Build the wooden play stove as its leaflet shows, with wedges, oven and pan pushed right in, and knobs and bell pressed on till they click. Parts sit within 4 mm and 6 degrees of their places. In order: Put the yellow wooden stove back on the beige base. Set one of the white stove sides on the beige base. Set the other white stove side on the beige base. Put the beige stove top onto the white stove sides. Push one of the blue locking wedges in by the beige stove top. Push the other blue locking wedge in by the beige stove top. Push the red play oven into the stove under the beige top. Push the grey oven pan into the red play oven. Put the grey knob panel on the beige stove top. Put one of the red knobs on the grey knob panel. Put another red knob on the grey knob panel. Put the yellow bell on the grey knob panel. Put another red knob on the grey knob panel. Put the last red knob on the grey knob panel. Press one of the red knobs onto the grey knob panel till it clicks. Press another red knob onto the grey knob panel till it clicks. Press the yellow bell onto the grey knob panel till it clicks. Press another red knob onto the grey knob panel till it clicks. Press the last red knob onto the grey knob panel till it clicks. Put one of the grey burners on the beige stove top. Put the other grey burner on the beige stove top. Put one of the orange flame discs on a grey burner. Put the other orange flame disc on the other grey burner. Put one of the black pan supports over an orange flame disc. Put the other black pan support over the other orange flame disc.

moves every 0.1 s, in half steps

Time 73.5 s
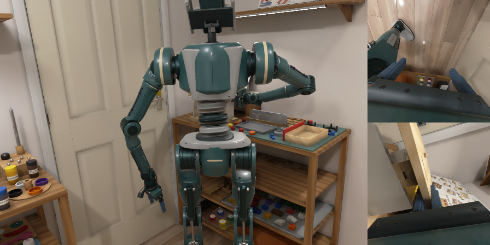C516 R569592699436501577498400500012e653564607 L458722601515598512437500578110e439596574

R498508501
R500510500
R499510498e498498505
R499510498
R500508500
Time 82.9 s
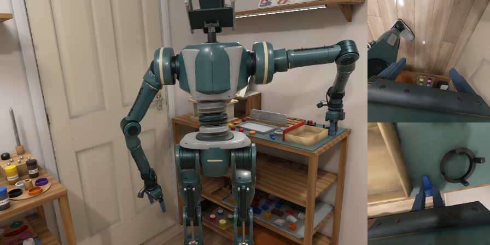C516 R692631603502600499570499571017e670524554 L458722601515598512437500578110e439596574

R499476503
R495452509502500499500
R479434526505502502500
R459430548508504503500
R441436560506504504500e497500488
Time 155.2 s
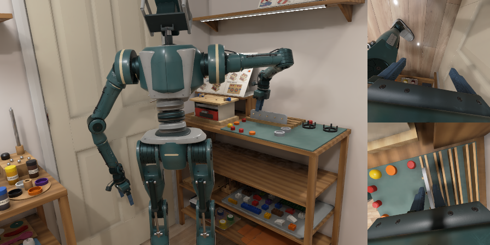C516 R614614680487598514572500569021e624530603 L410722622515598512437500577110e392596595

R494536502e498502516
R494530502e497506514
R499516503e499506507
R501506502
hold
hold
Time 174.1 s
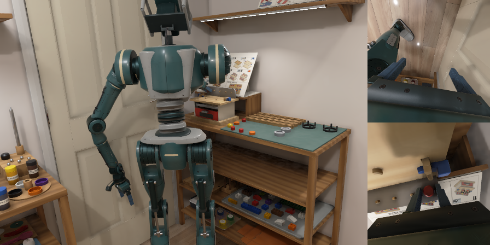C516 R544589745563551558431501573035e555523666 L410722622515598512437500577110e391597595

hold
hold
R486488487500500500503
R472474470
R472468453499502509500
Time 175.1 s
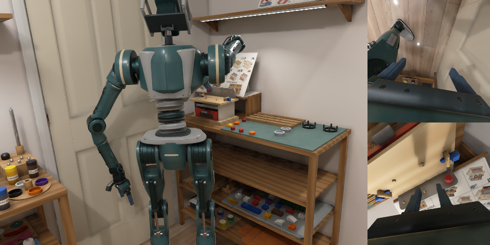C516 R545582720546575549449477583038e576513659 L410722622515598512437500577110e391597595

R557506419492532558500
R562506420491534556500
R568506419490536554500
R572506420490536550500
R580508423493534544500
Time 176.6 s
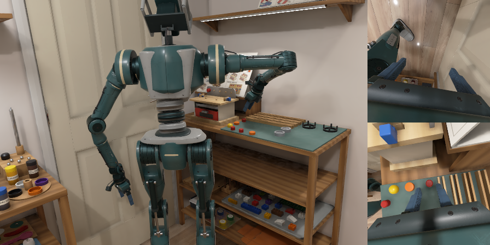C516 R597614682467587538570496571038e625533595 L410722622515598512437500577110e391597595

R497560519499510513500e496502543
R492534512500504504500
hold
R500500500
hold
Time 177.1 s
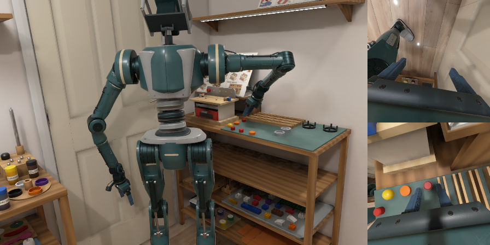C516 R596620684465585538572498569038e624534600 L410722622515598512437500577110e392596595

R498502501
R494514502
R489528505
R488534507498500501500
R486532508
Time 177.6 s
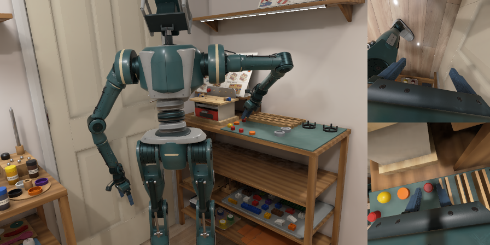C516 R594626686465586538572499569038e623535604 L410722622515598512437500577110e392596595

R487528510
R489524511
R494514507
hold
hold
R500500500500500500462
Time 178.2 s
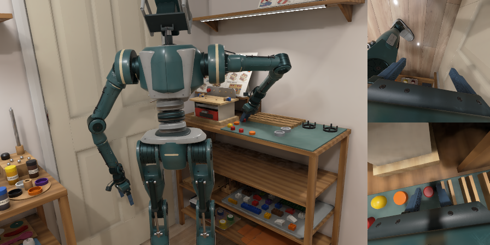C516 R592630687465586538572499569038e622537609 L410722622515598512437500577110e392596595

hold
hold
hold
hold
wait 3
R500474500
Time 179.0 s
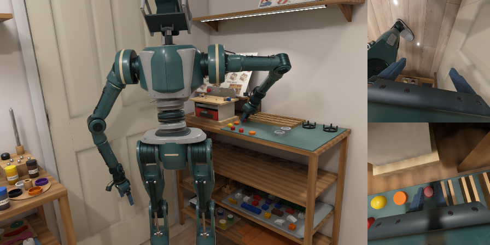C516 R592630687465586538572499569025e622537609 L410722622515598512437500577110e392596595

R497446499501500497500
R493418494504496494500
R485400489506490489500
R472394486509482481500
R460398482513476475500
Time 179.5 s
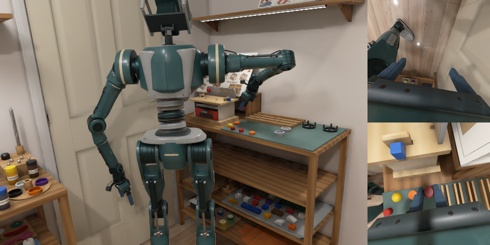C516 R589608686470587540567490574025e624532597 L410722622515598512437500577110e392596595

R450406480516470467500
R444416480518466460500
R439432495517464454500
R439444510516462450500e493474555
R440460527512464447500e486460591
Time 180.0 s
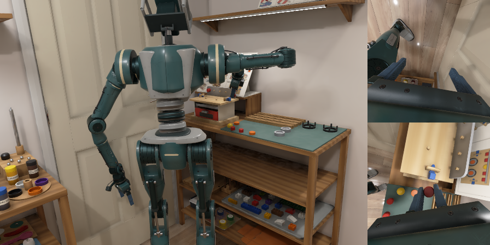C516 R575588683487588546536461585025e624528599 L410722622515598512437500577110e392597595

R441470540511464443500
R442484553508466442500
R443494561507466439500
R445502565504468438500
R445508566500470437500e394468634
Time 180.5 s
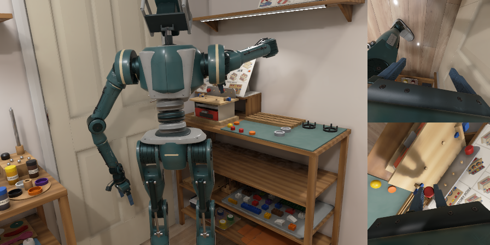C516 R560583696517583554481449584025e610517633 L410722622515598512437500577110e391597595

R445516566497474436500e380472622
R448522567495476437500e371488606
R451526570493478436500
R457526574491482437500
R473524574490486446500
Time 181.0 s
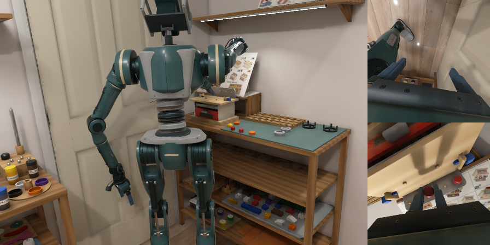C516 R546588717553562558437483576025e575516660 L410722622515598512437500577110e391597595

R492520573491490458500
R516514563494494474500
R529508549496496486500
R522504526
R510500509
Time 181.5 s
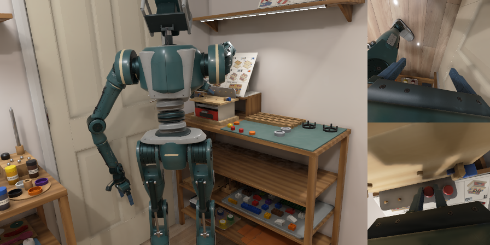C516 R548591732563551558432502573025e564520665 L410722622515598512437500577110e391597595

hold
R500500500
hold
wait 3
R499502498
hold
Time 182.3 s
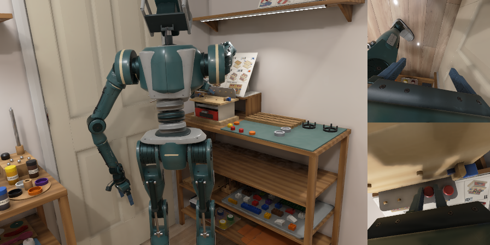C516 R548591732563551558432501573025e564520665 L410722622515598512437500577110e391597595

R500500500
hold
R502496504
R504490509499500503500
R505488511
hold
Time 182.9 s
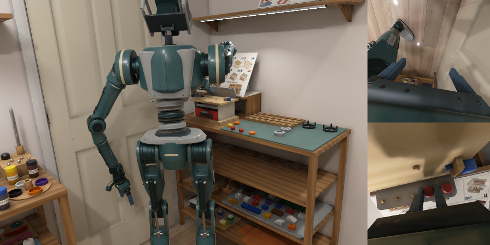C516 R549589733562552558432501573025e565520664 L410722622515598512437500577110e391597595

hold
hold
R507500506
R513500510499500498500
R513502510
R509502507
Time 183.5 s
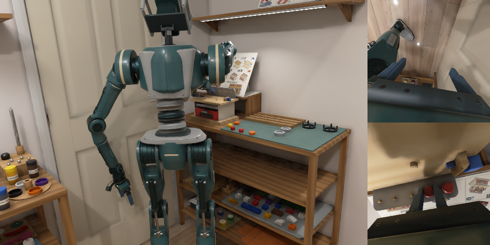C516 R551589735563552558432502573025e565520664 L410722622515598512437500577110e391597595

R508500508
R508500508
hold
hold
hold
hold
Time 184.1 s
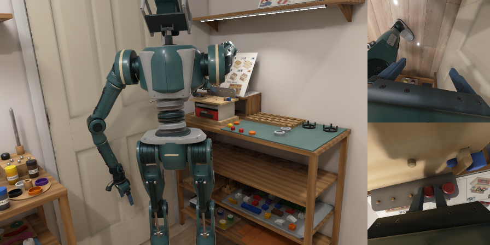C516 R552589736563552558432502573025e566520664 L410722622515598512437500577110e391597595

hold
R500500500500500500510
hold
hold
hold
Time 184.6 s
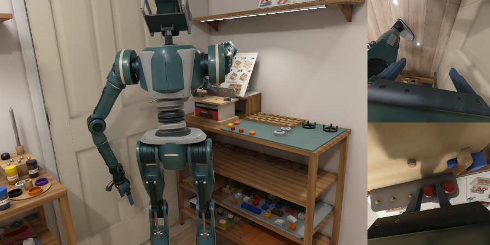C516 R552589736563552558432502573035e566520664 L410722622515598512437500577110e391597595

hold
hold
R488488488
R475476471
R474470453495500504500
R483474438489500511500
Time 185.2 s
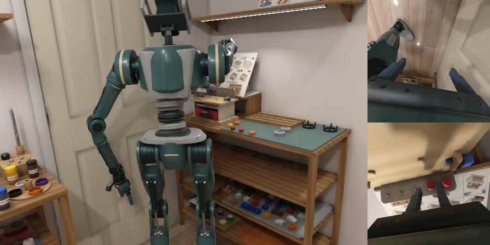C516 R548585729561555557431502573035e567516663 L410722622515598512437500577110e391597595

R507482419480502519500
R531490403472502527500
R547498396466502532500
R554504397465502534500
R558508400463502535500
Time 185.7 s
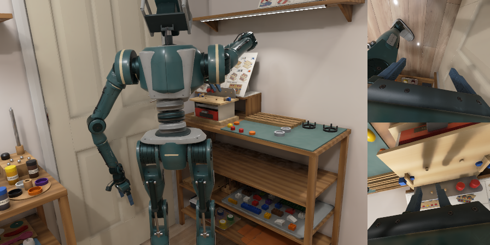C516 R557584703543582537432503573035e590509650 L410722622515598512437500577110e391597595

R560508401463502535500
R564510406463502535500
R567512411464502537500e586524394
R573518421464502537500
R573522437465502536500
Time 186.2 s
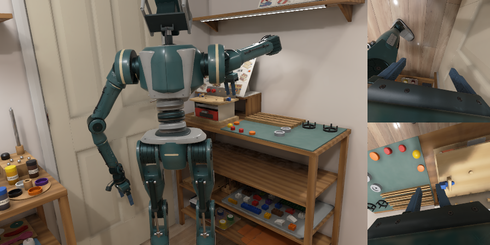C516 R575587679513599506432504573035e615515624 L410722622515598512437500578110e392596595

R560536451465500536500
R536550463467500536500
R507572471465502536500
R482586477466502538500
R466594482468502537500
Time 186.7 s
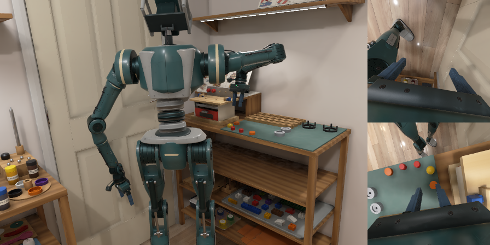C516 R579605670478594475431503572035e619525619 L410722622515598512437500577110e392596595

R458592483471502534500e477540553
R462578481480500524500e479534543
R471558484488500514500e485528526
R485530491
R497510497
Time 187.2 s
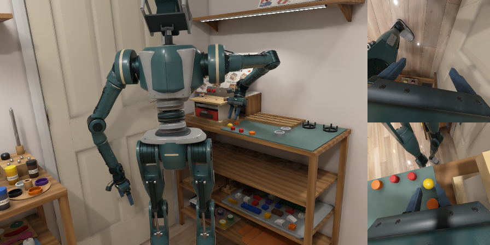C516 R572621666464585462431503572035e614533628 L410722622515598512437500577110e392596595

hold
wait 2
R500500500
R498506494501500502510
R493518488502500504500
R489526483
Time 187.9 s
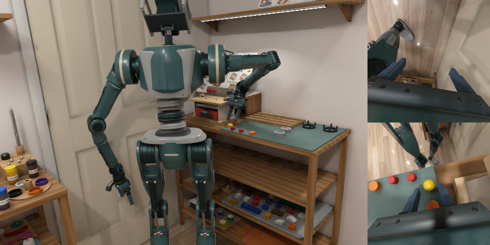C516 R571623664463585463431501572045e615534628 L410722622515598512437500577110e392596595

R486530487
R486530488
R486528488
R492520490
R496510495
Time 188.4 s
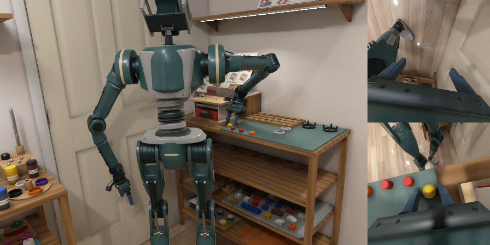C516 R568630662463585463431501572045e614537628 L410722622515598512437500577110e392596595

hold
hold
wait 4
R500498500500502500460
R500500500500502500460
R500500500500500500461
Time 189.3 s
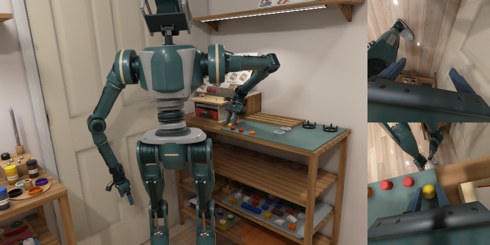C516 R568630662462585463431501573033e614537628 L410722622515598512437500577110e392596595

hold
hold
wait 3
R503478501503500497500
R508454503506500493500
R518434507513498479500
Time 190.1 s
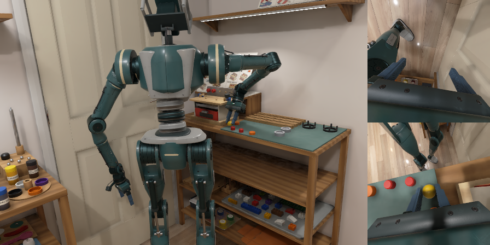C516 R568625662465587465431501572033e616535626 L410722622515598512437500577110e392596595

R530424514521498463500
R535416520526498454500e516460465
R530414524530498453500e509464475
R512412528529498455500e498460496
R491408534529498460500
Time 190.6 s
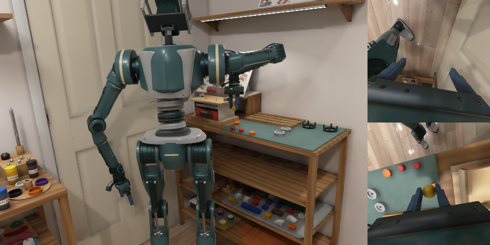C516 R575605667497599486432509572033e619524619 L410722622515598512437500577110e392597595

R470418543526498465500
R459434552528498469500
R453458568533498469500
R454478580538498467500
R456494590540496466500e422476589
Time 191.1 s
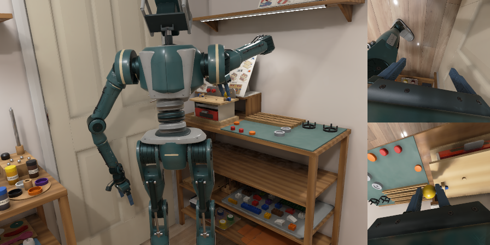C516 R564587684532593517434509574033e607514636 L410722622515598512437500577110e392597595

R459506593542496465500
R462512594542496467500
R465516597542496467500
R476516597541496468500
R486514597535498470500
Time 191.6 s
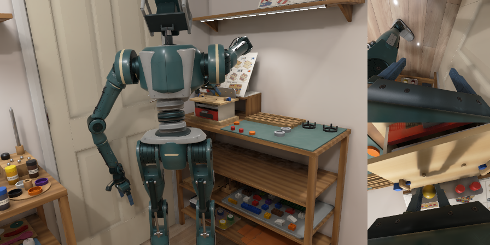C516 R555589710557565550433502574033e583516657 L410722622515598512437500577110e392596595

R507508578525498481500
R523506555513498490500
R522504527
hold
hold
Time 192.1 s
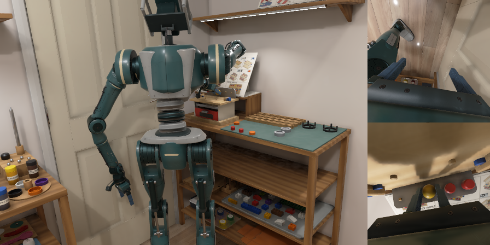C516 R557590723562553558432499573033e577519660 L410722622515598512437500577110e392596595

hold
R507496506497500499500
R510494513497500497500
R511494515
R509498511
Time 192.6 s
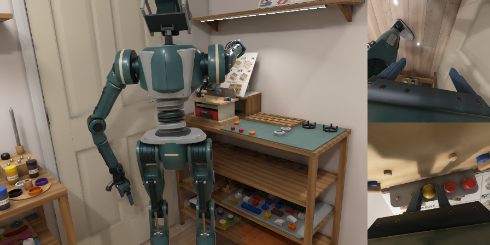C516 R559589725563553557432502573033e577519660 L410722622515598512437500577110e392596595

R508498510
R508500508
R507500506
hold
hold
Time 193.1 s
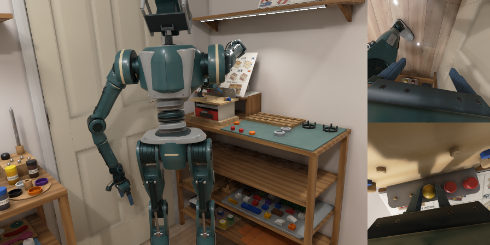C516 R560589727563553557432502573033e577519660 L410722622515598512437500577110e392596595

hold
R500500500498500501510
hold
hold
hold
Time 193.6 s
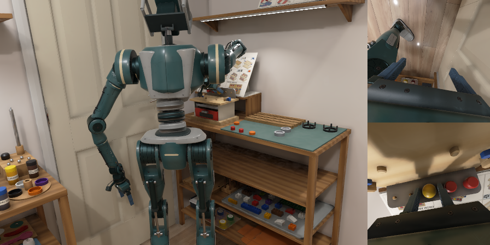C516 R560589727563553557432502573043e578519660 L410722622515598512437500577110e392596595

hold
hold
R486488487
R474476470498500501500
R476478454489500509500
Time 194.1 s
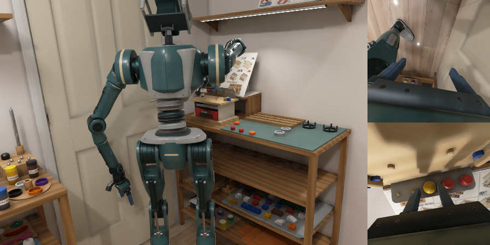C516 R558587724562554557432502573043e577517660 L410722622515598512437500577110e392596595

R493490442477500516500
R508500427461498527500
R517508412452498535500
R521510406448498541500
R523512410447496544500
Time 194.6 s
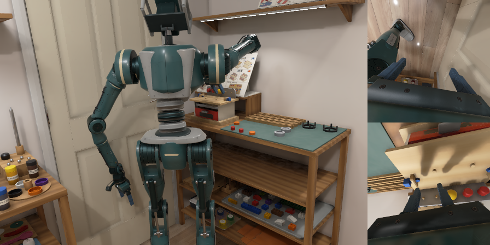C516 R560587701540587529429509570043e594513648 L410722622515598512437500577110e392596595

R523512410447494544500
R527514409447494544500e568518430
R529518410450496545500e560524431
R532524411450496545500
R540536414451494542500
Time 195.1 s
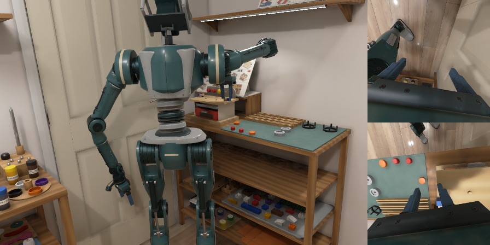C516 R567593677500599485422509561043e612519630 L410722622515598512437500577110e391596595

R545548420454494541500
R541562428454494539500
R532574437455494538500
R516588445456494536500
R503590455463494531500e480550539
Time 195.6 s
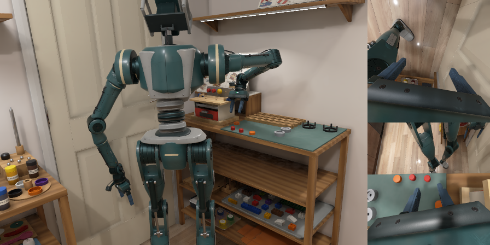C516 R575612659470579446416504554043e616532625 L410722622515598512437500577110e391597595

R490576461474494522500
R486556467488498512500
R490528480495500504500
hold
hold
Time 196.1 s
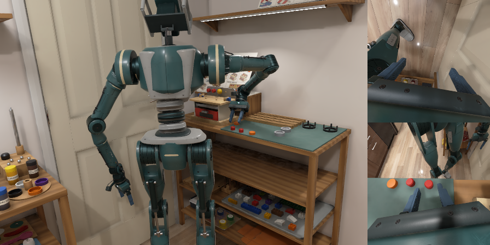C516 R574622653464570439415503552043e613539630 L410722622515598512437500577110e391597595

R500500500
R499502498500500500494
R496510491503498501500
R491520484
R489526479
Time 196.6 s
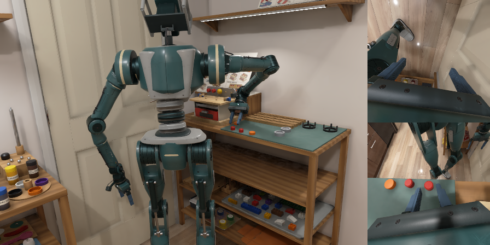C516 R572625651465571439414502552037e614539629 L410722622515598512437500577110e391597595

R486526478
R487524479
R490520482
R494512490
R498504496
